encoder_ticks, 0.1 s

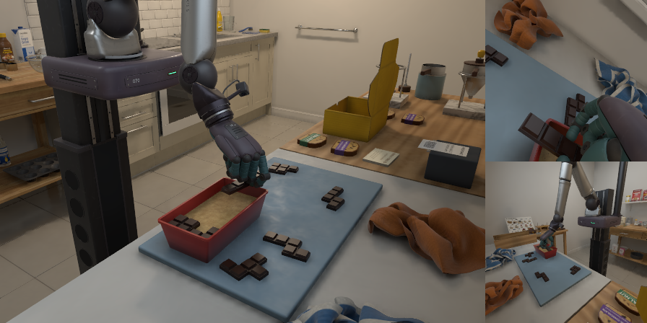R joints -5 48 -17 124 -21 -30 27, 482 -56 87, 0 1 -100, 99 -13 -1, 9, tips 18 30 106, 18 64 107, 6 45 63, -10 43 56, -22 42 51. Torso joints 844. Base. Camera 869 -644 450, -51 76 -40, 83 56 1
1989,2598,1851,3458,1812,1707,2358,9,18,30,106,18,64,107,6,45,63,-10,43,56,-22,42,51,844,0,0,2048

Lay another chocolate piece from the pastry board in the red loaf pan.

2152,2612,1882,3441,1568,1647,2348,0,18,35,104,19,57,105,6,45,63,-11,44,55,-21,41,51,844,0,0,2048
